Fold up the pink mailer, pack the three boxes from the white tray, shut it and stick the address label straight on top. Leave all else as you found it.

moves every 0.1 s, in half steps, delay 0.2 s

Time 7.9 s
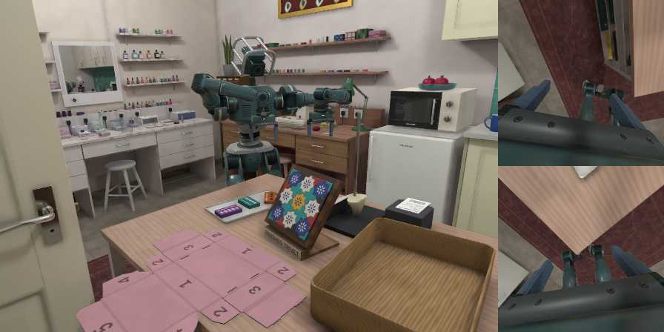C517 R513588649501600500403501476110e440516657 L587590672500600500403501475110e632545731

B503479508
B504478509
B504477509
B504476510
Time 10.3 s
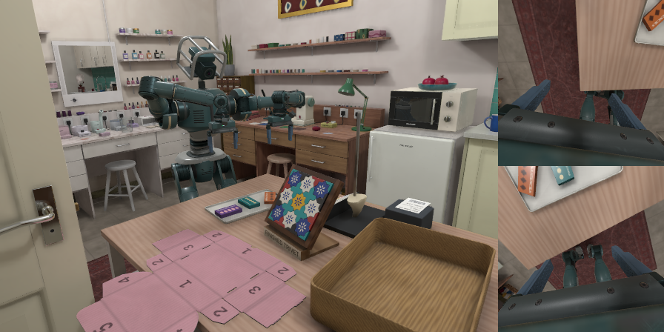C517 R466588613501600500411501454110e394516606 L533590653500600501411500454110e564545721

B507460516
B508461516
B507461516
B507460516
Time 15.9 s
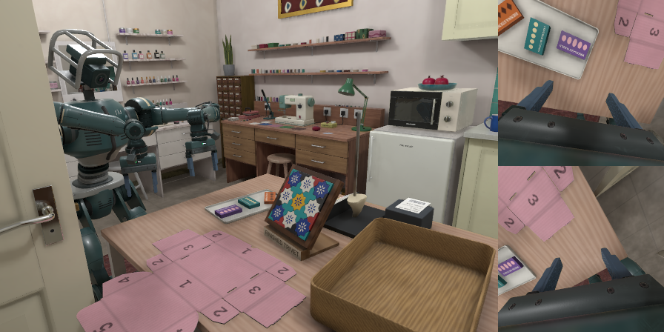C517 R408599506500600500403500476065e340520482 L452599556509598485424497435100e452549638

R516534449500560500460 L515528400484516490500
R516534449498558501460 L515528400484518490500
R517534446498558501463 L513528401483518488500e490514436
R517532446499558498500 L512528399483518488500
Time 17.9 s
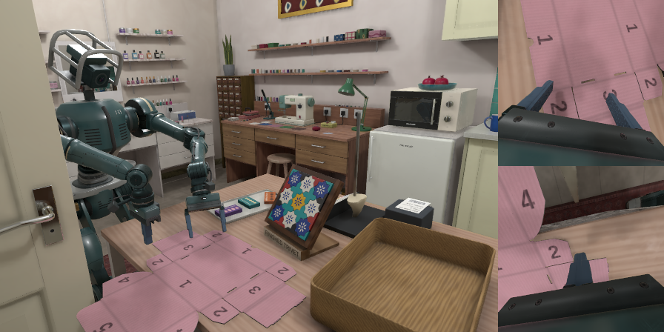C517 R417630478499600500431499572000e349543482 L462632495517585450405500468100e437571594

R504530498 L500520500
R503528496 L500516500
R502518499 L501512502
hold
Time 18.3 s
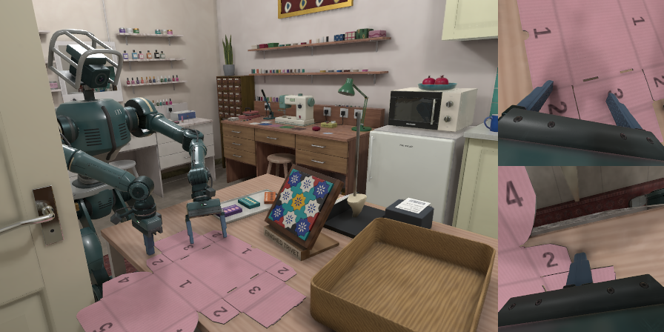C517 R417637478500600500431500573000e350549482 L462635495518585450405501468100e436572593

hold
R503504496 L501516502
R504500494 L501520502
R510498489
R513498490
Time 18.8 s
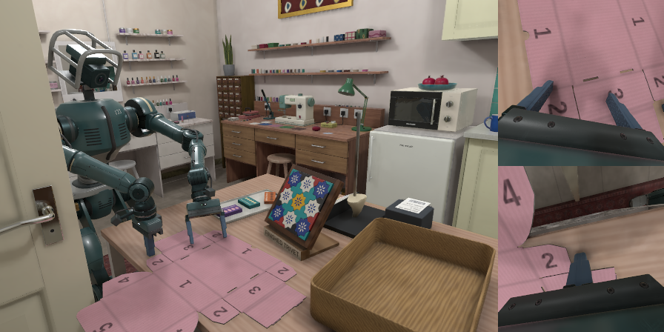C517 R418637478500600500431500573000e350549482 L462635495518584449405501468100e436572593

R510502493
R503502496
hold
hold
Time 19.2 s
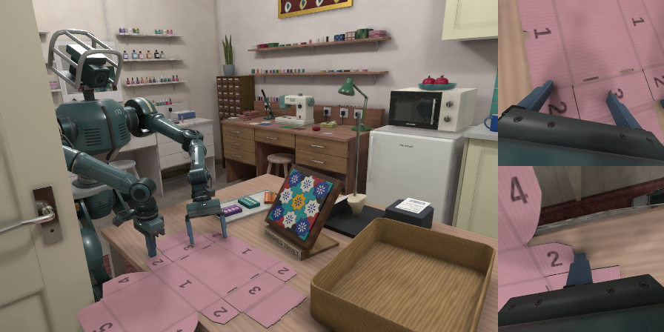C517 R419636476500600500431500573000e351550483 L462635495518584449405501468100e436572594

hold
hold
R503502496
R505504496
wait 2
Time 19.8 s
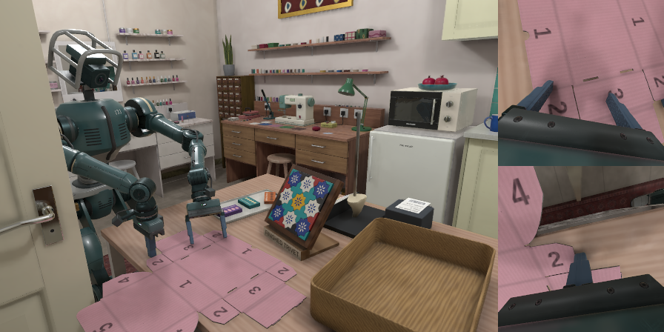C517 R419636476500600500431500573000e351550483 L462635495518584449405501468100e436572594

hold
R504502498
hold
R504502498
hold
hold
R504502498
R505502496
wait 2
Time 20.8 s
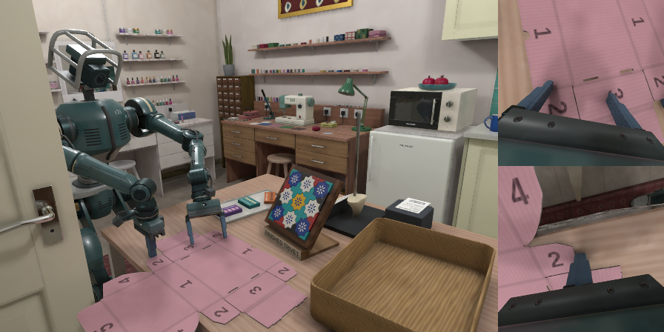C517 R420636475500600500431500573000e352551484 L462635495518584449405501468100e436572593

hold
R504502498
R505502497
hold
R504502498
hold
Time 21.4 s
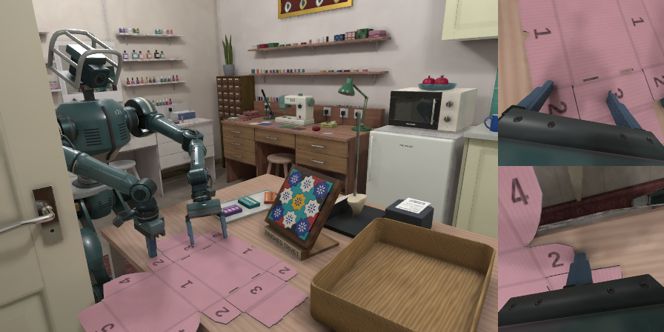C517 R420636475500600500431500573000e352551484 L463635495518584449405501467100e436572593

hold
R504502498
R505502497
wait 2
R504502498
hold
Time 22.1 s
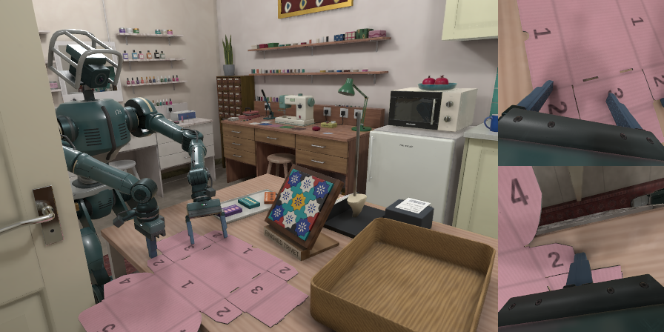C517 R420636475500600500431500573000e352551484 L463635495519584449406501467100e436572593

hold
R505496496
R506488495
R508480494
R508478494
R508476494
R509474491
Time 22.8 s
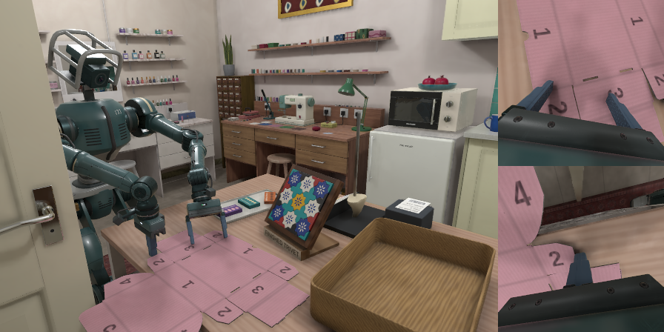C517 R421633474500600500431500573000e352550484 L463635495519584449406501467100e436572593

R513474490
R514474487
R517476485
R520478482499500498500
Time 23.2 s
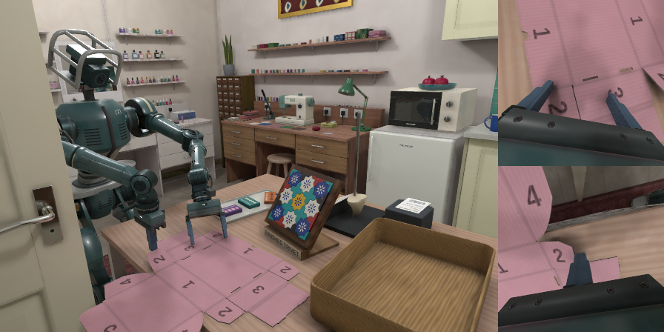C517 R422628473500600500431500573000e352548484 L463635495519584449406501467100e436572593

R528486474494500492500
R536496463491500485500
R544504457487500477500
R545512455485500472500
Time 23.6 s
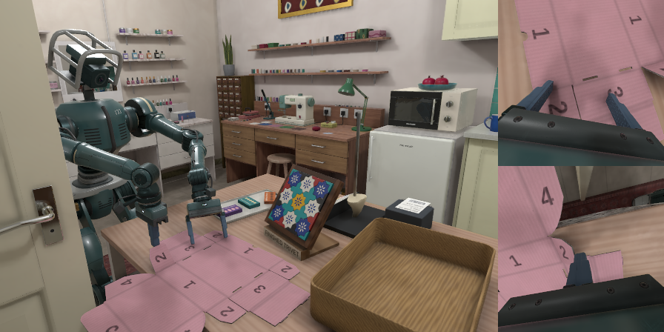C517 R427623468504600497431505572000e355547486 L463635495519584449406501467100e436572593

R544520453484500470500
R542536454483500473500
R539546460485500476500
R529550469488500479500
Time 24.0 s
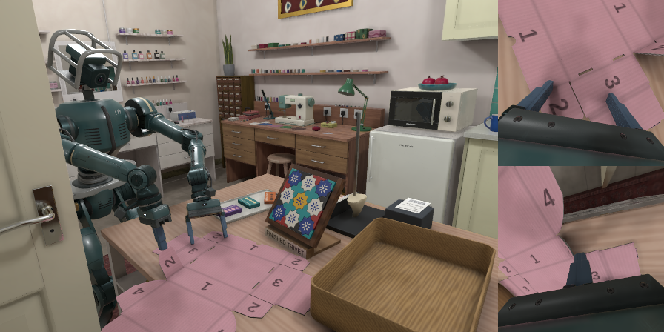C517 R434623460521597488434523571000e353549485 L463635494519584449406501467100e436572593

R523548478
R518548487497500495500
R515528495
hold
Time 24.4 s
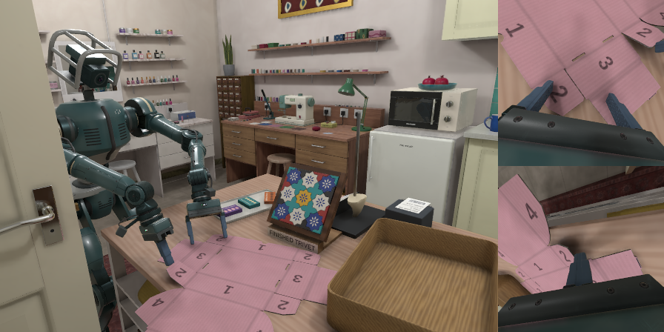C517 R440632453534592480438538568000e355557487 L463635494518584448405501468100e436572593

R501502497
hold
hold
R496488500 L486520513504502503500
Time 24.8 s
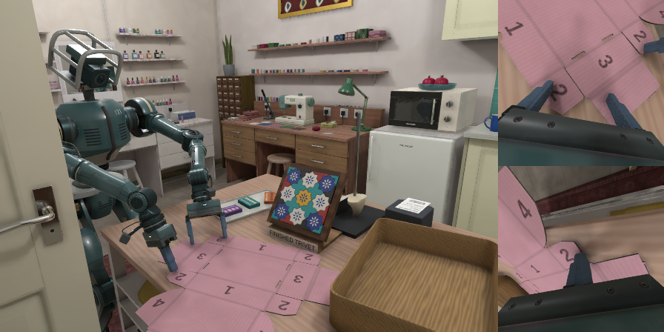C517 R441634453535591479438539568000e355558487 L463635494518584449405501468100e436572593

R493472503 L472520520
R489466505 L466520522504504503500
R484472508e483458482 L468520522504506503500
R479476508e476458482 L478520515
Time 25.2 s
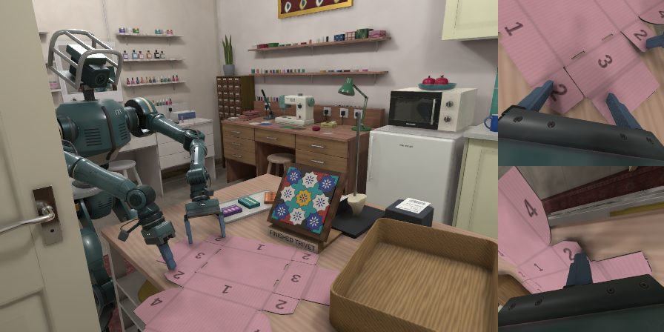C517 R440631453535591479438539568000e354555485 L460635496518584448405501469100e438572596

R478478510
R486488507
hold
hold
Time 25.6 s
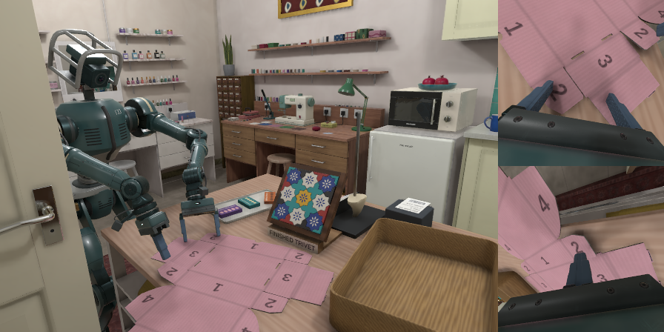C517 R436625455536591479438540568000e348546481 L456635498517584448404501471100e439572599

hold
R476502529505496511500 L489520519504504505500
R453500560510494522500 L483520534504508503500
R442498569512492525500 L476520553504514503500
